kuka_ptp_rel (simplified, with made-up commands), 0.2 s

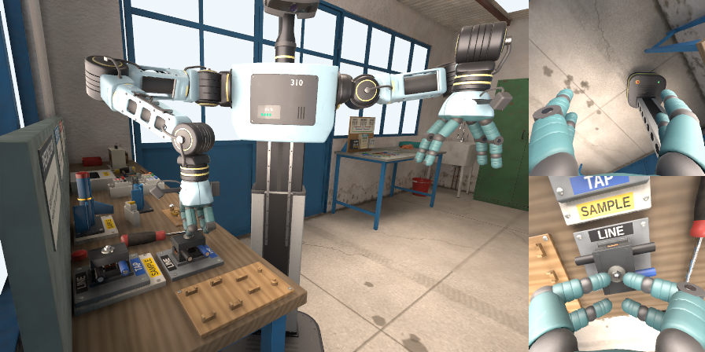R joints 94 52 -119 121 78 -66 -138, 380 -186 58, 0 0 -100, -88 -48 0, 12, tips 19 -14 109, 19 15 109, -19 13 109, -19 -14 109. L joints 2 98 7 123 102 -94 124, 365 361 253, 0 0 -100, 0 -100 0, 112, tips 19 66 131, 19 -66 131, -19 -66 131, -19 66 131. Torso joints 779. Base. Camera 922 -12 327, -97 -4 -22, -5 100 3

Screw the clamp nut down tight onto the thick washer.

R: PTP_REL {A1 -0.21, A2 -0.17, A3 0.27, A4 -0.10, A5 -0.01, A6 -0.14, A7 2.67}
R: GRIP(3.1)
R: SET_thumb({thumb_x 0.0, thumb_y 1.0, thumb_z 0.0})
